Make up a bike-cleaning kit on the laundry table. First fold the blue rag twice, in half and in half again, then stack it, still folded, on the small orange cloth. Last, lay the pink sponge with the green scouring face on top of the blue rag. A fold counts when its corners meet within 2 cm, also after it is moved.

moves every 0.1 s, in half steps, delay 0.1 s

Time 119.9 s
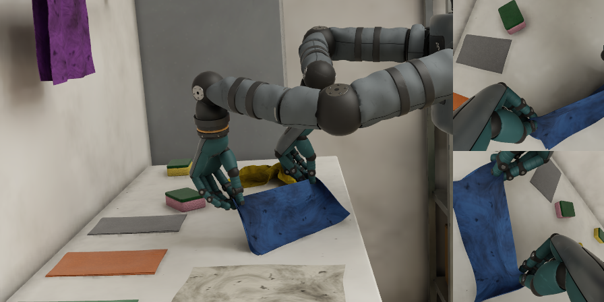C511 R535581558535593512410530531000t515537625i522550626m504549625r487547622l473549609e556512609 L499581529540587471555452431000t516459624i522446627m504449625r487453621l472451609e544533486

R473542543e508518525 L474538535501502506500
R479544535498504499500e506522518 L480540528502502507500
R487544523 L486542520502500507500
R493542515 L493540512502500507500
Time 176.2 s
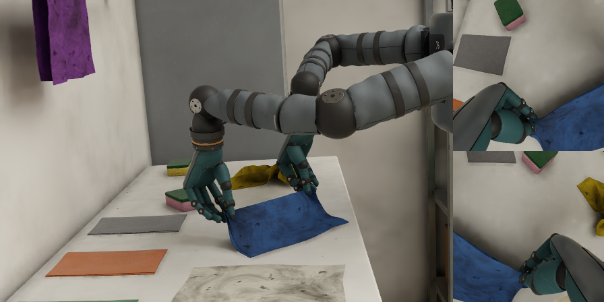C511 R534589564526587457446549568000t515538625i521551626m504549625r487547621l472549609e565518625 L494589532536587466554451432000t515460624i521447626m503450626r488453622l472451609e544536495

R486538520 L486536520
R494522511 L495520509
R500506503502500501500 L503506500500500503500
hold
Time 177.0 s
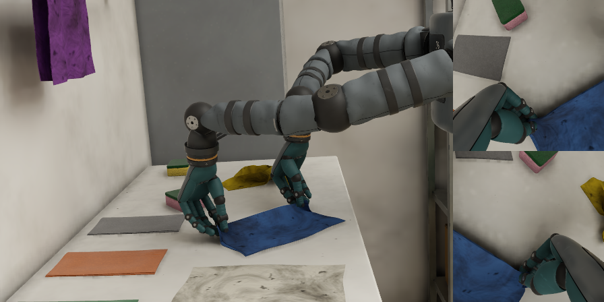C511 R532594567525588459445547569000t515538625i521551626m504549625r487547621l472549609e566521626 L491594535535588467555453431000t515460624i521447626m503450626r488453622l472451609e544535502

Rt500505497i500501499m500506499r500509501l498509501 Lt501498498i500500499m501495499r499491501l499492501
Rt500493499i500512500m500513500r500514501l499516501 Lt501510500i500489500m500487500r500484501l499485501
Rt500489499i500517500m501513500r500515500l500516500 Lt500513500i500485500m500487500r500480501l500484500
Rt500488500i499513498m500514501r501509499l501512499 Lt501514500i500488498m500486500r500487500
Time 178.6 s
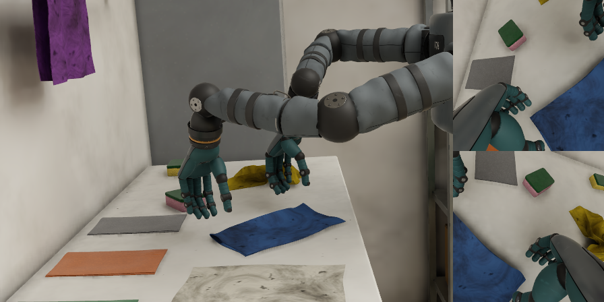C511 R530583568521595477425531559063t515508624i521586625m504586625r487586622l473586609e565513625 L491583533516596475540471413063t515492624i521414625m504414625r487414622l473413610e545539486

R508484491514448511500l499502500 L519484467518550509500
R508486491511446514500e505482504 L521486468516554508500l499495499
R508490491510446516500e508484509 L524488470516556505500
R508492491509448515500e510492513 L525492476513554503500l499496499
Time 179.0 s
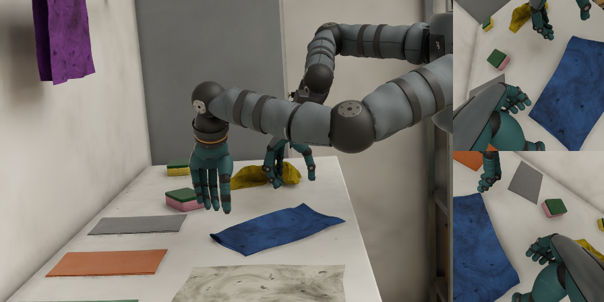C511 R531580567516599494405517526064t515507624i521586625m504586625r487586622l472589609e566509626 L495580526502599485503485401064t515493624i521414625m504414625r487414622l472411609e547540477

R508494491504450514500e513498516 L525496482509550502500l500501500
R502496488501454511500 L529496490504548501500
R495500483500458510500 L537500496503546500500l500501500
R485506477497460510500 L546504501500544500500
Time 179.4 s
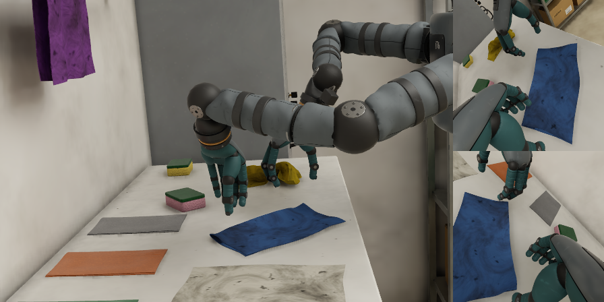C511 R530580564508600501401508490064t515507624i521586625m504586625r487586622l472588609e569509629 L500580524496599491467490406064t515493624i521414625m504414625r487414622l472412609e547540476

R476508470495460509500 L555506506496544502500
R466510462494458508500 L565508509493544502500
R460514454491458505500 L572512512493544502500
R455518451490460502500e474508466 L578516515493544505500
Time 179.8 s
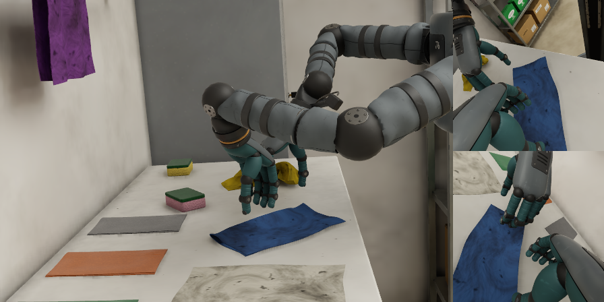C511 R522582556503600498409502459064t515507624i521586625m504586625r487586622l472588609e567512627 L513582526491599489438486423064t515493624i521414625m504414625r487414622l472411609e549543475

R452520448492460501500e467502455 L581518517491544508500e509512489
R460514460493468502500 L565514515492534507500e502498491
R480506481 L531504507497516503500e497494497
L509500502
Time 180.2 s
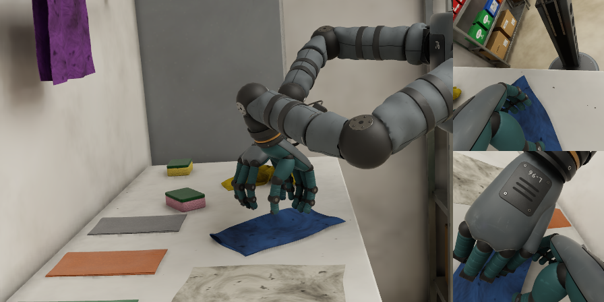C511 R514586548503600494420499440064t515507624i521586625m504586625r487586622l472588609e562512620 L526585528483598488422479442064t515493624i521414625m504414625r487414622l472411609e551544472

hold
R504498501
R503514503
R504542508
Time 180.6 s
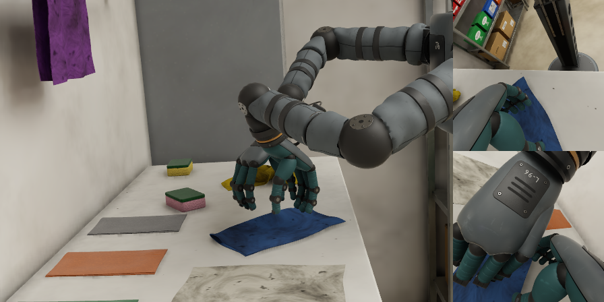C511 R514587548503600494420499440064t515507624i521586625m504586625r487586622l472588609e562513620 L526585528483598488422479441064t515493624i521414625m504414625r487414622l472411609e551544472

R504554508
R502544504
R503526500
hold
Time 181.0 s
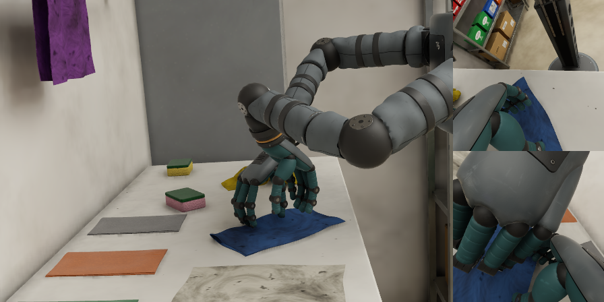C511 R514596549503600494420499441064t515507624i521586625m504586625r487586622l472588609e562520620 L526585528483598488422479441064t515493624i521414625m504414625r487414622l472411609e551544472

hold
hold
R502502501
R502506501t500501501
R503508500
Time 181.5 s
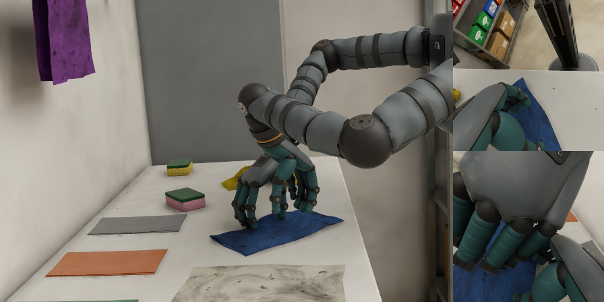C511 R514597549503600494420499441064t515507624i521586625m504586625r487586622l472588609e562520620 L526585528483598488422479441064t515493624i521414625m504414625r487414622l472411609e551544472

R506510499
R506512499
R504514501
hold
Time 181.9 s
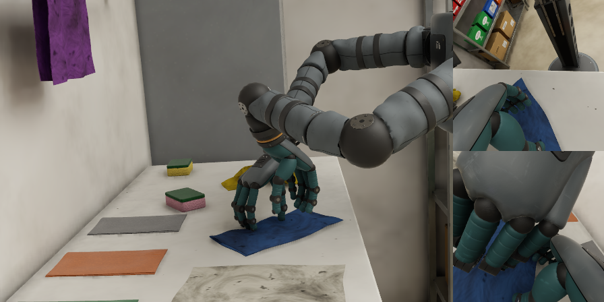C511 R514597549503600494420499441064t514507625i521586625m504586625r487586622l472588609e561520619 L526585528483598488422479441064t515493624i521414625m504414625r487414622l472411609e551544472

Rt501501500i500499500r500499500l500499500
Rt501506500i500496500m500499500r500494500l500494500
R506514502t501512500i500493500m500497500 L502498501
Rt501513499i500493500m500496500r500495500l500495500
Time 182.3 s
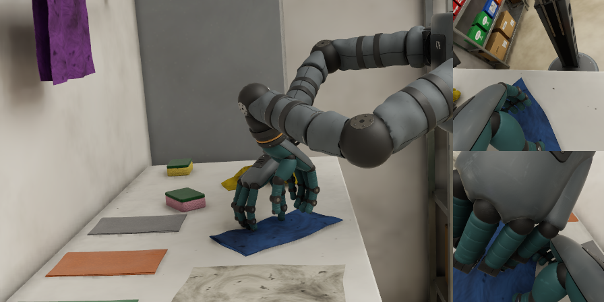C511 R514597549503600494420499440063t514507624i521584625m504585625r487583622l472585610e561520619 L526585528483598488422479441064t515493624i521414625m504414625r487414622l472411609e551544472

Ri500495500m500496500r500497500l500497500
R504514501497498500500t502525496i500488498m500491499r500496500l500496500
Rt504538490i500480496m500486498r500494500l500495500
R503514503t504541486i499477495m500484498r500493500l500494500
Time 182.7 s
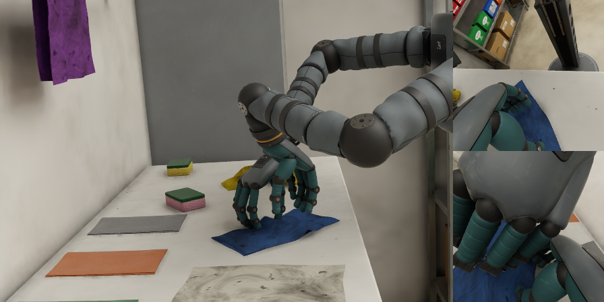C511 R514597549503600493420498440028t516530621i521569624m504577623r487577622l472579609e561520620 L526585529483598488422479441064t515493624i521414625m504414625r487414622l472411609e551544472

Rt503530487i499481495m500485498r500491500l500492500
R507512503t501518492i500485496m500487499r500490500l500490500
Ri500484496m501488499r500491500l500491500
R507514503t501518492i500483495m501489499r500492500l501493500
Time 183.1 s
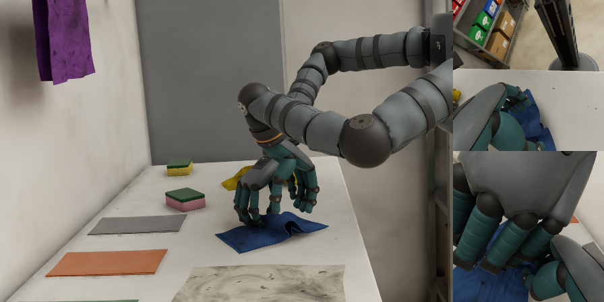C511 R514598548502600492420497440003t519546618i521562623m504565623r487566622l472568609e562521620 L526585528483598488422479441064t515493624i521414625m504414625r487414622l472411609e551544472

R507518503t501520490i499481494m501488498r500494500l501494500
Rt501521489i499481493r500495500l500495500
Rt501522488i499480492m500489497r500496500l500496500
R508520506t501523487i500479492m500489497r500496500l500497500
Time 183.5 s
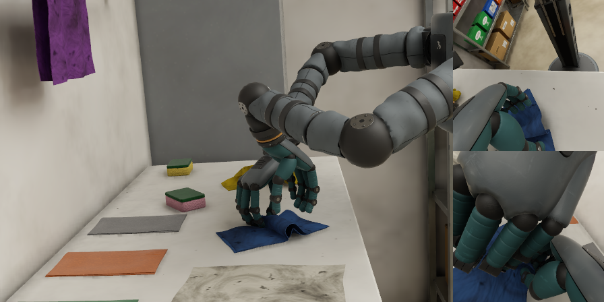C511 R513597548501600492420496440001t520545619i520561624m504561623r487560622l472561609e562521620 L526585528483598488422479441064t515493624i521414625m504414625r487414622l472411609e551544472

Rm501489497l500498500
Rt500524487i500479492l500498500
Rt499525486i497478491m501490497r500498500l500498500
Rm500489497l500498500
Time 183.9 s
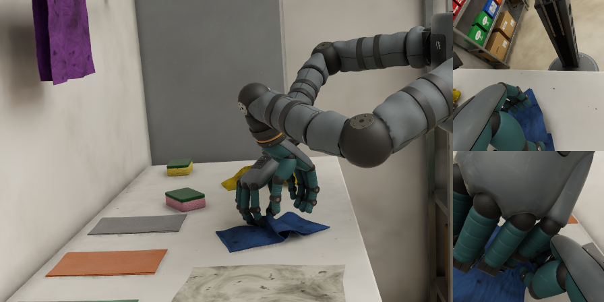C511 R513597549501600492420496440000t522545619i523560624m505559623r487557622l472559609e562521620 L526585529483598488422479441064t515493624i521414625m504414625r487414622l472411609e551544472

Ri498477491r500498500l500498500
Rt500525485i504477491r500499500l500498500
Rt500526485i504477491m501492497r500499500l500498500
Ri503476491r500499500l500498500
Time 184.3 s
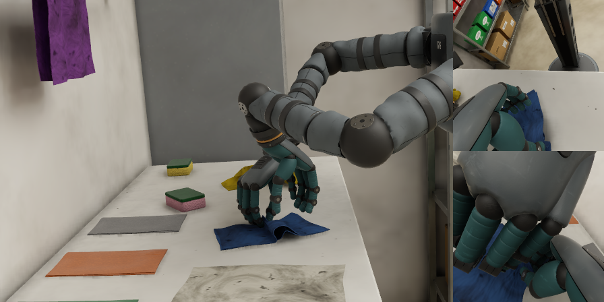C511 R513597549501600492420496440000t522546619i519560625m504555623r487554622l472556609e562521620 L526585529483598488422479441064t515493624i521414625m504414625r487414622l472411609e551544473

R510520503t499527484i501476490m500491496r500498500
Ri500475490l500498500
R512520502t498528483i499475489m500491496
Rr500499500
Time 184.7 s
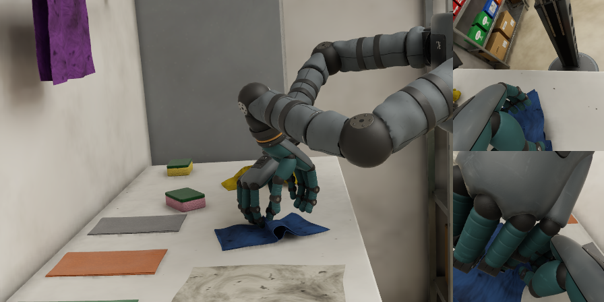C511 R513597548501600492420496440000t523546620i519559625m503554623r487552622l472554610e562521620 L526585528483598488422479441064t515493624i521414625m504414625r487414622l472411609e551544472

Rt499529483r500499500
Ri501474489
R509518505m501491496l500499500
Rr500499500
R509520505t499530482
Ri501473488r500499500l501499500
Rm501490495
Rr500499500
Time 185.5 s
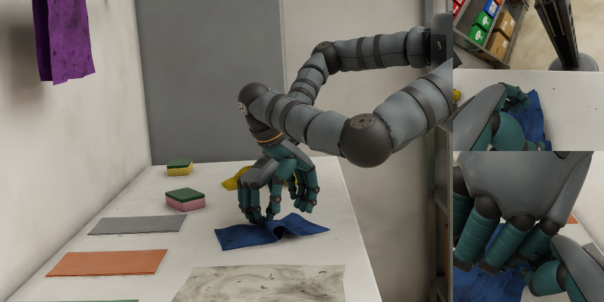C511 R513597549501600492420496440000t523546621i519559626m504553624r487550622l473552610e562521620 L526585529483598488422479441064t515493624i521414625m504414625r487414622l472411609e551544472

hold
L501500498t500498500i500502500m500502500r500502500l500503500
R510520503504500495500 L494502498504510498500t500492500i500508500m500507500r500507500l500508500
L486506499509524495500t500487500i500512500m500512500r500512500l500513500
Rm501490495 L482508500511532493500t500492500i500508500m500508500r500508500l500506500
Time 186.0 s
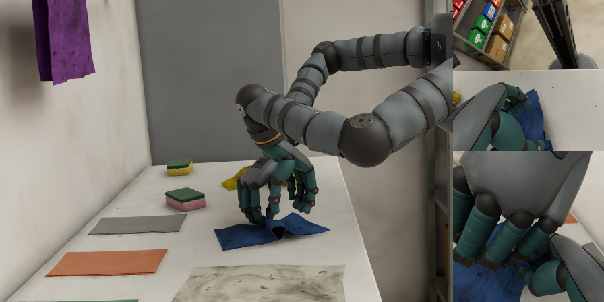C511 R513597549502600492420497440000t523546621i520559626m503553624r487550622l473552610e562521620 L524585529484598493417483448051t515486624i521421625m504420625r487420622l472419609e550544474

L480508499511532493500t500496500i500502500m500501500r500505500l500504500e486486527
Rt498531481l500499500 L479506501511532493500t500501500i500501500m500501500l500502500e484478526
L479506501511532493500t500497500i500503500m500504500r500503500l500503500e484478533
L479508501509532492500t499500500i500501500m500502500e484478541
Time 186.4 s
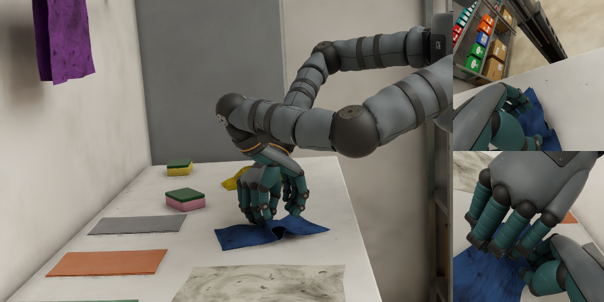C511 R513597549502600492420497440000t523546621i520559626m503553624r487550622l473552610e562521620 L519587529490599504405491469043t515483624i521425625m504424625r487425622l472424609e547541480

L480508499509530492500t500494500i500503500m500501500e483478546
L487504500507520495500t500499500i500501500m500501500e488482534
Lt500498500
Lt501493499i500504500m500504500
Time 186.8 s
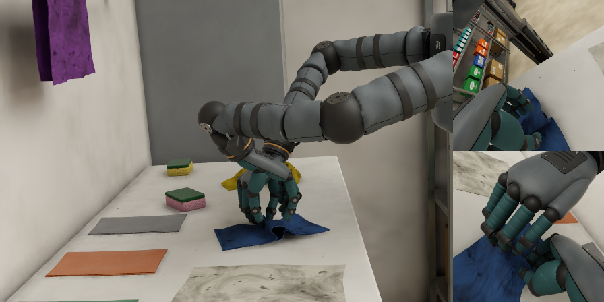C511 R513597549502600492420497440000t523546621i520559626m503553624r487550622l473551610e562521620 L516588530495599510401497483037t515479624i521427625m504427625r487427622l472425609e545537486

L501500498500500500500t500499500i500501500m500501500
L501500498
Li500498500
Lt500503500i500498500m500498500r500499500l500499500
L504500501500496497500t500508500i500493500m500493500r500494500l500494500
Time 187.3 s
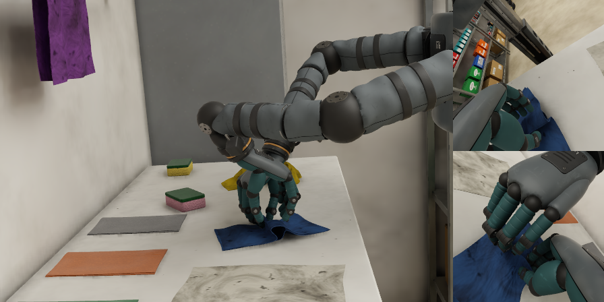C511 R513597549502600492420497440000t523546621i520559626m503553624r487550622l473551610e562521620 L516588529495599510401497483035t515478624i521428625m504428625r487427622l472425609e545537486

L505498504499494494500t500508500i500492500m500492500r500492500l501493500
L505500504499494494500l500494500
L503502503499494494500t500503500
L503508500l500499500
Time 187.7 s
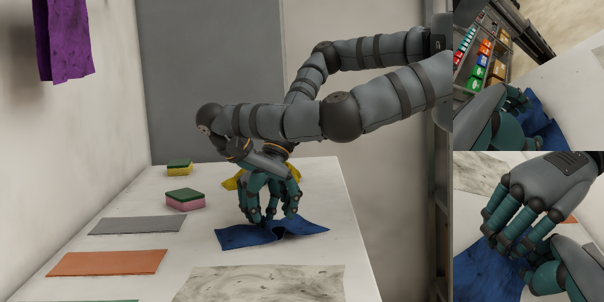C511 R513597549502600492420497440000t523546621i520559626m503553624r487550622l473551610e562521620 L517588530499600509402501479050t515486624i521420625m504420625r487419622l472418609e545537488

L501512498
L504520498
L504526498
L503526500
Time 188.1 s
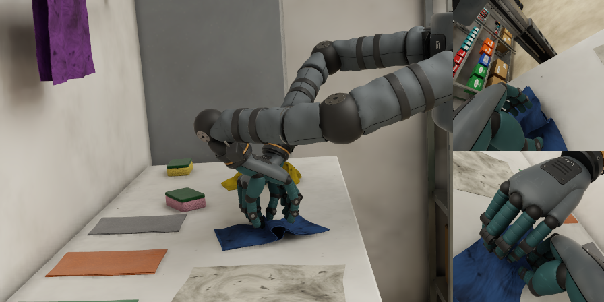C511 R513597549502600492420497440000t523546621i520559626m503553624r487550622l473551610e562521620 L517592530500600509402502478052t515486624i521420625m504420625r487419622l472417609e545539489

L503522500
L501516498
L501510498
L503506500
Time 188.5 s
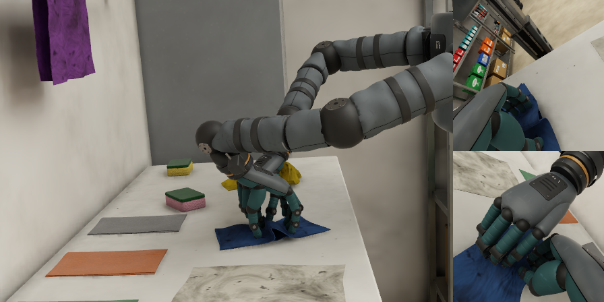C511 R513597549502600492420497440000t523546621i520559626m503553624r487550622l473551610e562521620 L517596530500600509402502478052t515486624i521420625m504420625r487419622l472417609e545540490

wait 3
L503504500
L503506500
hold
L503506500
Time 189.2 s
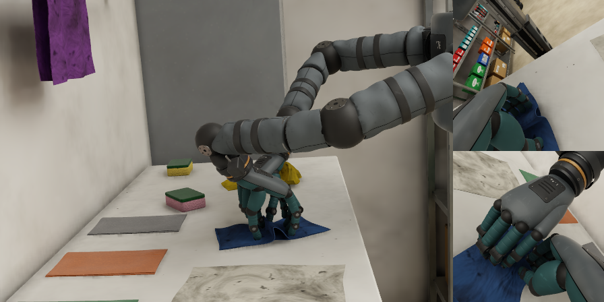C511 R513597549502600492420497440000t523546621i520559626m503553624r487550622l473551610e562521620 L517597530500600509402502478052t515487624i521420625m504420625r487419622l472417609e545540491

L503508500
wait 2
R504506501501500498500
R509510502503500497500
R509512502t497522488i500478491m502494497r500502500l499502500
Rt494504499i501490497m501501500r500506500l499507500 Lm501500500
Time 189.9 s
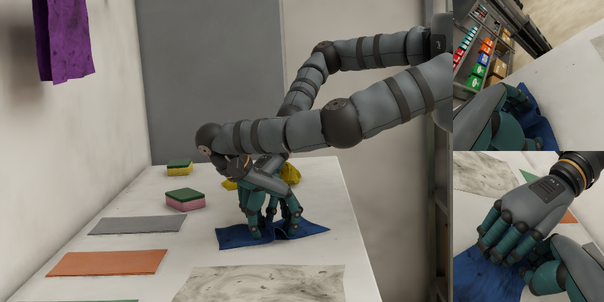C511 R513597549502600492420497440000t523546621i520559626m503553624r487550622l473552609e562521620 L517597530500600509402502479052t515486624i521420625m504420625r487419622l472417609e545540491

R509510502t492488503i501501499m501508501r500511500l500508500
R509506502503502497500t491489503i501499499m500506501r500508500l500508500 Lt500501500i499499501
R504502501504512498500t490482503i501505499m500511501r500509500l500509500
R500498500506522499500t493489502i501502500m500507502r500503500l500505500 Lm499500500
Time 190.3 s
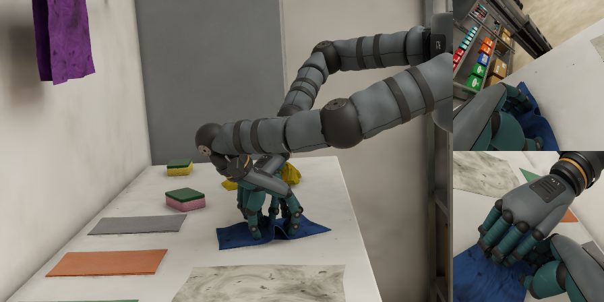C511 R514597549503600493418498443010t516535624i521560625m504559625r487560622l472561609e562521620 L516597530500600509402502479052t515487624i521420626m505420625r487419622l472417609e545540491

R497496497507528501500t495485501i500508500m500512501r500507500l500508500
R497494497507530501500t497492500i500502500m500506500r500503500l500503500 Lt500501501
R495494496506532502500t500492499i500506500m500509499r500507500l500507500 Li501500500
R495496496506532502500t503500499m500502499
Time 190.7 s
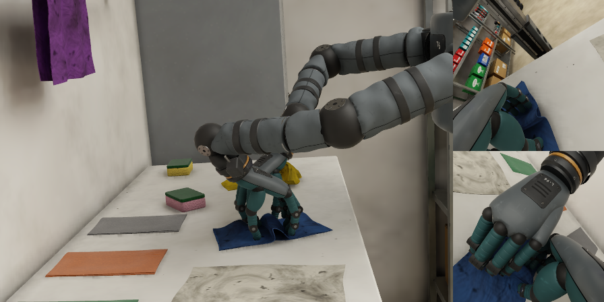C511 R513596549501600498407500463031t511522625i521566625m504570625r487566622l472568610e560523617 L516597530500600509402502479052t515487625i520419626m504420625r487419622l472417609e545540491

R497498497504526501500t503502500m500499500e489500478
R498498499504518501500
Rt501502500 Lt500501500
R500500500
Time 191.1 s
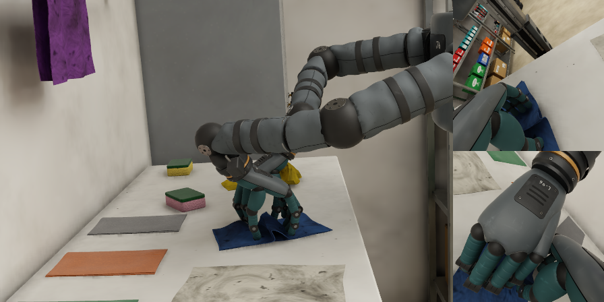C511 R512595548500600501403500476031t514523624i521569625m504569625r487570622l472572610e559523614 L516597530500600509402502479052t515487625i521419626m504420625r487419622l472417609e545540491

Rt501501500
Lt500501499
Rt501498500i500502500m500502500r500502500l500502500
R503502500499498502500t500498500
R501504498497498503500m500502500
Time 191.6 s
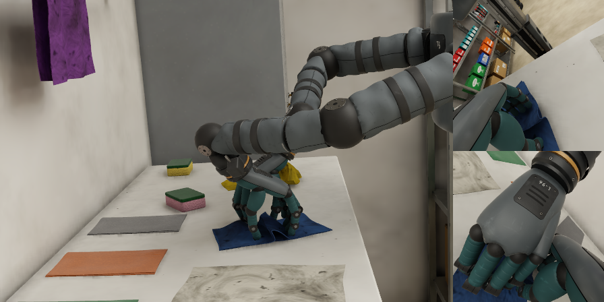C511 R511596548500600501403500476032t515523624i521570625m504570625r487571622l472573610e558524613 L516597530500600509402502478052t515487624i521419626m504420625r487419622l472417609e545540491

R500508500
R502510501
hold
hold
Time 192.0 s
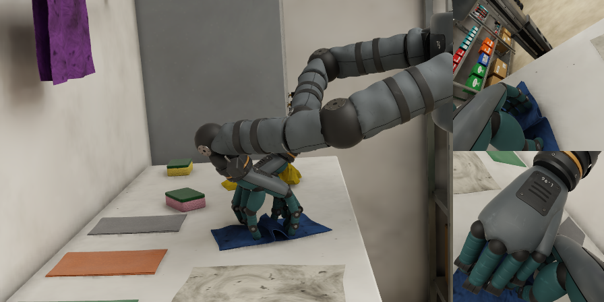C511 R511597548499600500403499476034t515522624i521571625m504571625r487572622l472573610e559525614 L517597530500600509402502479053t515488624i521420625m504420625r487419622l472417609e545540491

Lt500500501
Lt500499501
hold
R503508500 Li500500499
R503510500
R504512501t501501500
Ri499500500
